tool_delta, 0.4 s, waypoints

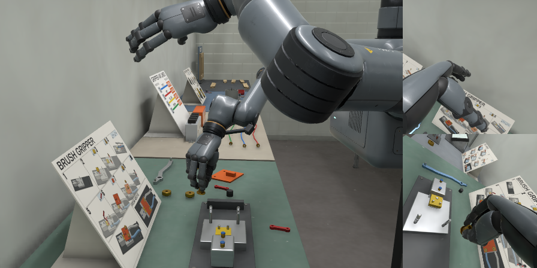R 4 379 1001, -10 100 -2, -53 -7 -84, 6, tips 17 34 124, 24 57 125, 6 56 124, -14 43 56. L -90 5 853, -48 55 68, 80 -4 60, 96, tips 17 13 122, 29 -106 123, 6 -107 125, -18 -107 121. Base. Camera 505, 0 23 97, 100 0 0

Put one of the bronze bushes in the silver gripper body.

R537514511507509493494t501513496i499492497m500495498r500500500 L500500500500500500500 B500500500
